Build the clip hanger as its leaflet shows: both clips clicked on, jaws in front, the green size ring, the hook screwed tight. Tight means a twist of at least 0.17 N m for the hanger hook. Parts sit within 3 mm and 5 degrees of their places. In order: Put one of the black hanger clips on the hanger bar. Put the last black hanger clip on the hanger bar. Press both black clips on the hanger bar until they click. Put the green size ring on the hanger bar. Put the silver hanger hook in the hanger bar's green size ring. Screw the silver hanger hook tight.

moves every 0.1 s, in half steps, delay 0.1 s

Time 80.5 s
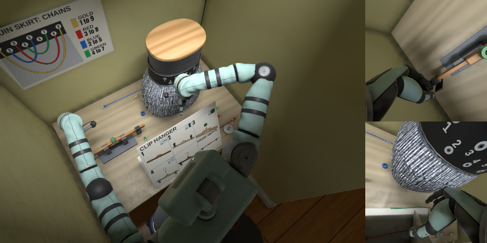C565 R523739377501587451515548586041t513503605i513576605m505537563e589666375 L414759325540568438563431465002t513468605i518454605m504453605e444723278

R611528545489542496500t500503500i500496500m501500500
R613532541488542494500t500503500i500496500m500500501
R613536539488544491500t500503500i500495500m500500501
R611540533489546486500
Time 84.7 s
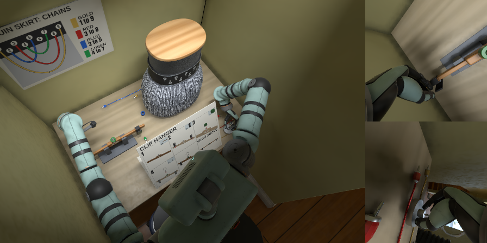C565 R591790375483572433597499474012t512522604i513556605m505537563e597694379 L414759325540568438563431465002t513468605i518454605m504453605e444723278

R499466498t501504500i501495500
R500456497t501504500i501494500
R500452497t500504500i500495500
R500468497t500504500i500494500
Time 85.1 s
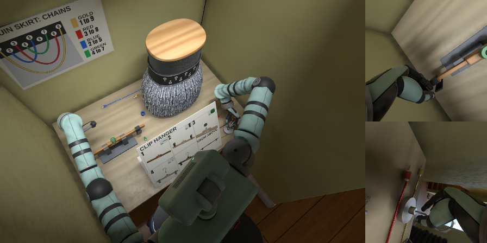C565 R591783375483572433597499474004t513527604i513550606m505537563e600689377 L414759325540568438563431465002t513468605i518454605m504453605e444723278

Rt500504500i501494500
Rt500504500i501495499
Rt500504500
Rt500505500i500499500
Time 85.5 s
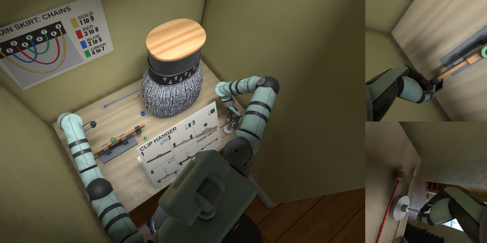C565 R591780375483572433597499474000t513531604i514545606m505537563e602687376 L414759325540568438563431465002t513468605i518454605m504453605e444723278

Rt500505500
Rt500501499i500497499
Rt500499500i500498500
Rt500498500i500499500
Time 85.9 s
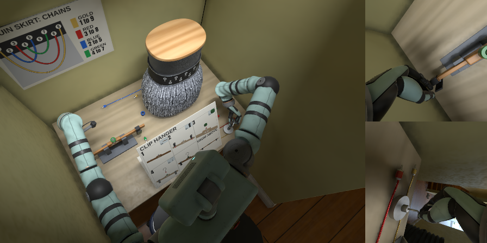C565 R591780375483572433597499474000t513535605i514544606m505536563e602687376 L414759325540568438563431465002t513468605i518454605m504453605e444723278

Rt500497500i500501500
Rt500497500i500502500
Rt500496500i500502500
Rt500494500i499508500
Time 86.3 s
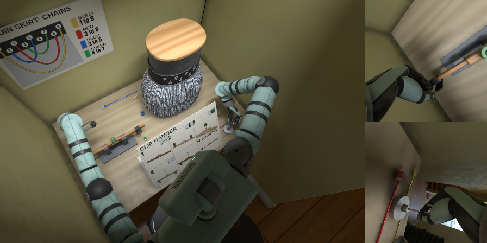C565 R591780375483572433597499474000t513531605i514544606m505536563e602687376 L414759325540568438563431465002t513468605i518454605m504453605e444723278

Rt500489500i498518500
Rt500486500i499522497
Rt500490500i500513499
Rt500496500i500504500
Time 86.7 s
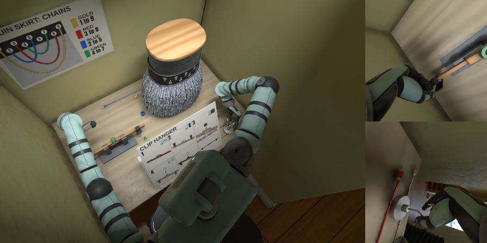C565 R591780375483572433597499474010t513524605i513555606m505537563e602687376 L414759325540568438563431465002t513468605i518454605m504453605e444723278

Ri500498501
R500496500
R500496513501488502500
R501500524501478502500
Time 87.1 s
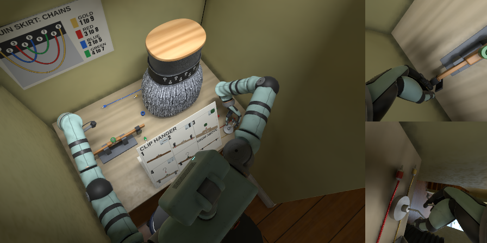C565 R591780376483572432597499475020t513517605i513562605m505537563e602687376 L414759325540568438563431465002t513468605i518454605m504453605e444723278

R502512519501484502500
R501526507
R498532491
R498530478500500500500
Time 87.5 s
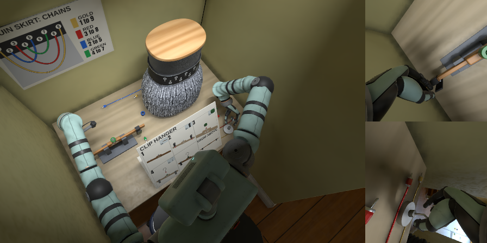C565 R591784379489572431599500484020t513517605i513562605m505537563e599690378 L414759325540568438563431465002t513468605i518454605m504453605e444723278

R498522478
R498514481
R497506487
R499502493
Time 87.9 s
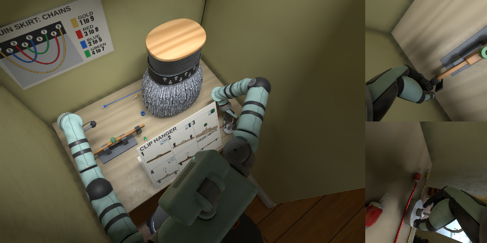C565 R591789375489572431599500485020t513517605i513562605m505537563e597693379 L414759325540568438563431465002t513468605i518454605m504453605e444723278

hold
hold
Rt500504500i500497500
Rt500506500i500495500
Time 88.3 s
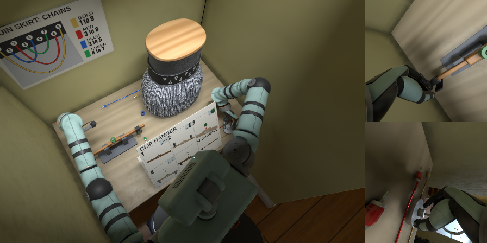C565 R591790375489572431599500485020t513517605i513562605m505537563e597694379 L414759325540568438563431465002t513468605i518454605m504453605e444723278

Rt500506500i500495500
Rt500506500i500495500
Rt500505500i500495500
Rt500505500i500495500
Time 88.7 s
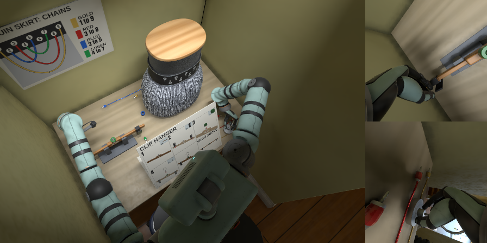C565 R591790375489572431599500485009t513524605i513556605m505537563e597693379 L414759325540568438563431465002t513468605i518454605m504453605e444723278

Rt500505500i500495500
Rt500502500i501494500
Rt500504499i500497499m500500499
Rt500508497i501493497m500500498
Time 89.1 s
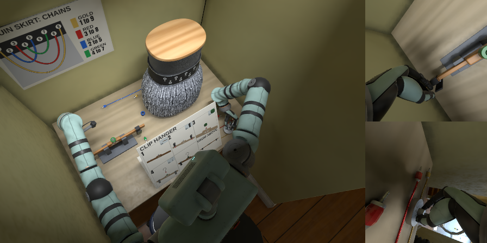C565 R591790375489572431599500485005t513527605i513552606m505537563e597693379 L414759325540568438563431465002t513468605i518454605m504453605e444723278

Rt501513496i502490496m500500497
Rt501512496
Ri501489496m500500497
hold
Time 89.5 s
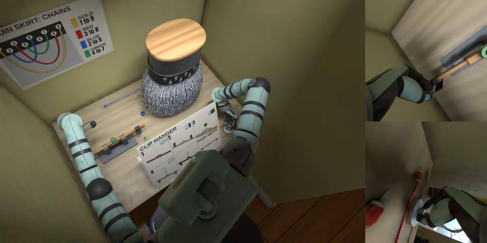C565 R591790375489572431599500485003t513528605i514551605m505537560e597693379 L414759325540568438563431465002t513468605i518454605m504453605e444723278

Rm500500497
hold
hold
Ri502490497m500500497
hold
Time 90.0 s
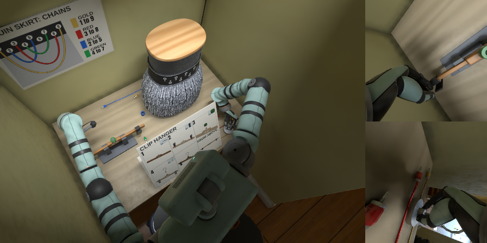C565 R591790375489572431599500485003t513528605i513551605m506537557e597693379 L414759325540568438563431465002t513468605i518454605m504453605e444723278

hold
R500492497m500501498
R500484497
R500474497
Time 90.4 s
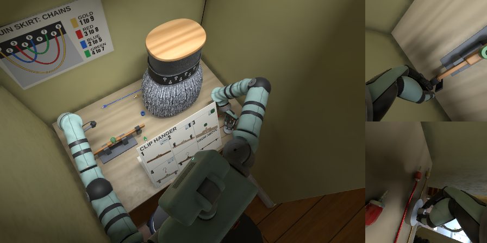C565 R591789375489572431599500484004t513528604i514551605m506538553e597693379 L414759325540568438563431465002t513468605i518454605m504453605e444723278

R500466497
R500456497
R500454497
R500470497
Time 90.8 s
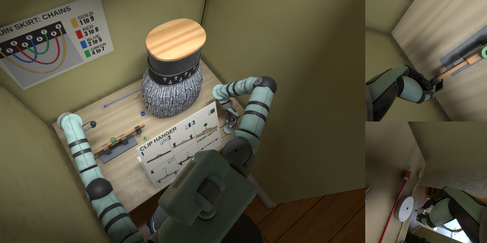C565 R591781375489572432599501485004t513529604i514551605m506538553e600689377 L414759325540568438563431465002t513468605i518454605m504453605e444723278

R500488497
hold
hold
R498474517500496500500 L502486499504496499500
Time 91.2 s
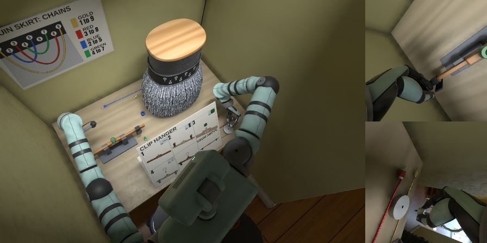C565 R591779375489572431599500485004t513529604i514551605m506538553e602687376 L414759325540568438563431465002t513468605i518454605m504453605e444723278

R495450536501488502500 L500474503508492501500
R484438548505470506500 L498462507510488503500e489480496
R472432552507450509500 L497456510512488503500e481474495
R462436545507440509500 L495458509512488503500e482476493
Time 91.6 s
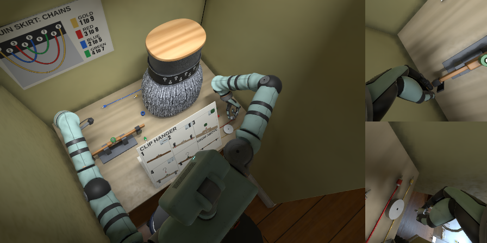C565 R589769384498573432600504501004t513529604i514551605m506538553e603684375 L413754328543572445566433465002t513468605i518454605m504453605e443721278

R456446534507434509500 L496462508512488503500e484476495
R454452526505432509500 L497464510511488501500e485476494
R452456520505434509500 L499464508511488501500e486476495
R451458512503434508500 L498466507511490501500e488478494
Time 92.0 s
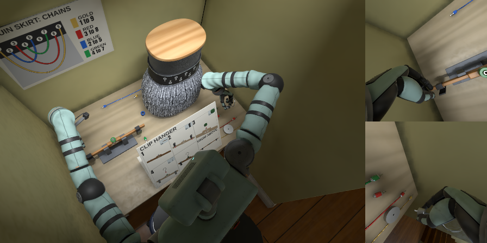C565 R580758392524577441587510549004t513529604i514551605m506538553e603680374 L412747331546577455570438465002t513468605i518454605m504453605e439715277

R449456509502434506500t502511497 L498464507511490501500
R447454503500434503500 L499462508512488503500
R443450499497434500500 L497458510514486502500
R435442492492436493500 L496454511517482502500
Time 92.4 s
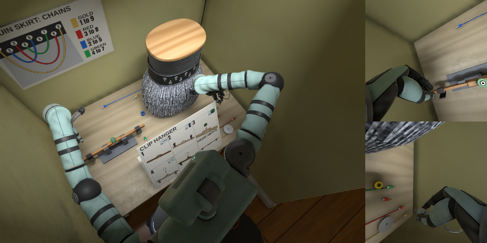C565 R569749395547579460551512585004t513529605i514552605m506538553e602677374 L411739335548581467574442466002t513468605i518454605m504453605e437711276

R427432484489438486500 L494448515519480505500
R420430471487448477500e419462517 L493442518522478506500
R414436458485460471500e385436511 L495438519524476504500
R408450447488472471500e360428499 L492440519524476504500
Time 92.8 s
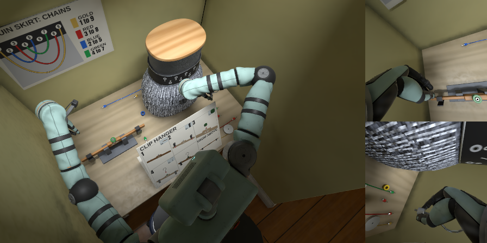C565 R555737392567571478515516598003t514529605i514552605m506538553e591672376 L410729339549586484580449469002t513468605i518454605m504453605e435707275

R407472438493482478500e351438487 L493440518524478504500
R407500435496490488500e358464481 L495444516520480502500
R410522436500494500500e374496481 L497448515515482503500
R412538439503496508500e389520485 L498454514514486505500
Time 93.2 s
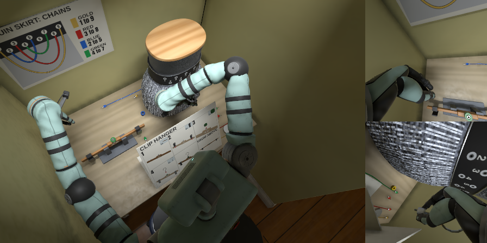C565 R535730381581557487502520598003t514529605i514552605m506538553e561659374 L407717345547588507586456476002t513468605i518454605m504453605e434702275

R413548443503498513500 L499456516515486503500
R412556449503496518500 L498458514514486502500
R412556455504492522500 L497456512512488503500
R415552469504488522500 L497456512512488503500
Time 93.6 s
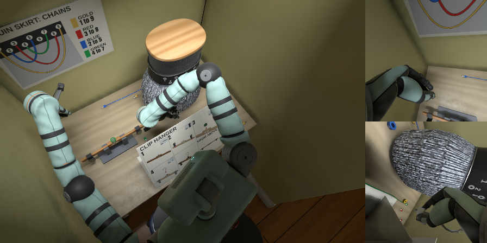C565 R512742368577564493495517598003t514529605i514552605m506538553e538663369 L406707350543587523590460482002t513468605i518454605m504453605e435697276

R422544484503486520500e459558499 L498458514512486503500
R436528499501482517500 L500462513512488503500
R454514513501482512500 L502470509510490503500
R477504510499488506500 L502482503507494502500
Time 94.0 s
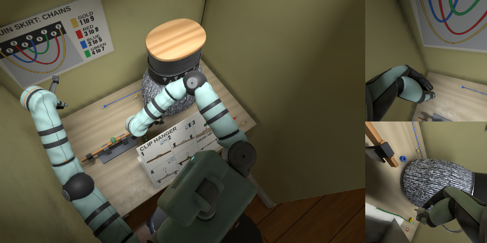C565 R496751366569572503481513597003t514529605i514552605m506538553e528673367 L405698354539585535592463487002t513468605i518454605m504453605e436692277

R495500504 L503492498
R501500502500500503500
hold
R502498499
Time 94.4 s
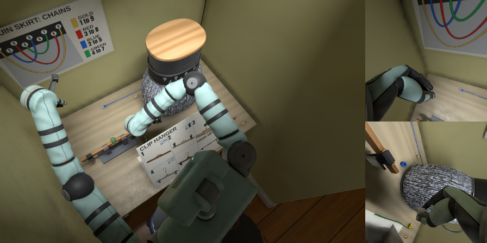C565 R494751367568573506478513597003t514529605i514552605m506538553e528675368 L405697355538585537593464488002t513468605i518454605m504453605e436691277

hold
hold
R503498498 L506498495
hold
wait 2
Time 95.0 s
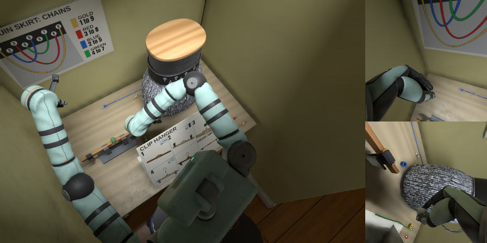C565 R494752367567574505478513597003t514529605i514552605m506538553e528675368 L405697355538585537593464488002t513468605i518454605m504453605e436692277

R502500499 L503498498
Re497508500 L503500498e504490499
Re498506497 Le506484495
Re498502494 L504498495e509478493
R503500498e497504492 Le511478491
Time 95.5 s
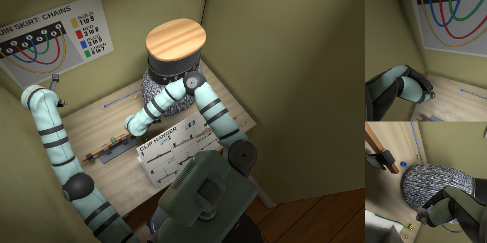C565 R494752367568574505478513597003t514529605i514552605m506538553e528675368 L405697355538585537593464488002t513468605i518454605m504453605e437690276

Re498502491 Le511474491
R502500499e500502490 Le512472493
R502498499e501502492 L502498496e512472493
Re501500492 Le511474494
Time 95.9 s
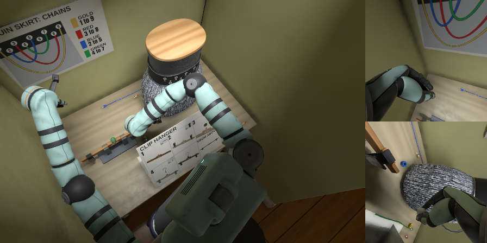C565 R494752367568573505478513597003t514529605i514552605m506538553e528674366 L405697355538585537593464488002t513468605i518454605m504453605e439685274

R502496499 L504498495
Re500502497 L505496496e506486501
hold
hold
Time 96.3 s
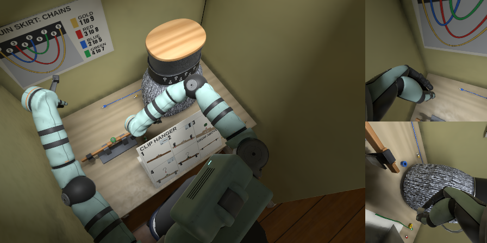C565 R494752367568573505478513597003t514529605i514552605m506538553e528674364 L405698355538585537593464488002t513468605i518454605m504453605e440682273

hold
L502494496
hold
R495496496501498502500
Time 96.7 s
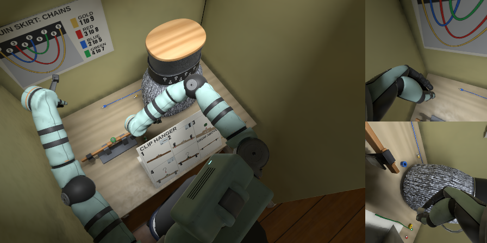C565 R494752367568574505478513597003t514529605i514552605m506538553e528673364 L405697355538585537593464488002t513468605i518454605m504453605e440681273

R469500496503494500500
R439502497504488499500
R409498497508480497500
R393490492510474497500
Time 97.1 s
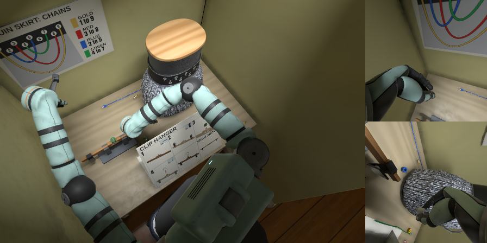C565 R487752367567573510473512596003t514529605i514552605m506538553e524676361 L405697355538585537593464488002t513468605i518454605m504453605e440681273

R389482477508470504500
R394478461505466514500
R404480438505456516500
R413486421508446514500
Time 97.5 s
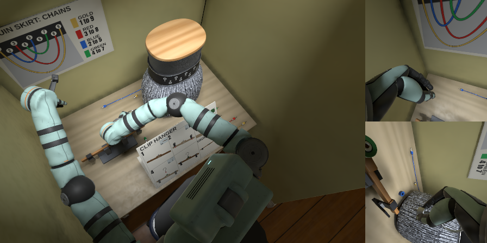C565 R463750363562574527454506588003t514529605i514552605m506538553e512683348 L405697355538585537593464488002t513468605i518454605m504453605e440681273

R428496414510442510500
R442510419511448507500
R456522440508464504500
R470528465504480502500
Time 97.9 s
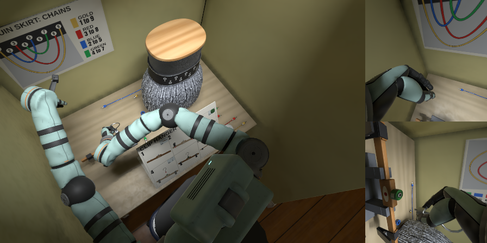C565 R447749349543575550426498567003t514529605i514552605m506538553e506685339 L405697355538585537593464488002t513468605i518454605m504453605e440681273

R486516485502490503500
hold
R503498500t501508498i501490497
Rt500504499i500493498
